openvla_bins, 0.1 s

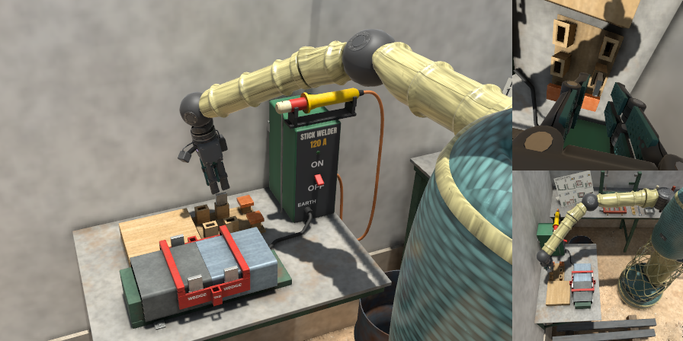R -107 29 1638, 18 79 59, -35 -50 79, 34. Base. Camera 1049, -1 -84 -55

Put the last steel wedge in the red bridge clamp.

128 133 131 128 128 128 77 128 128 128
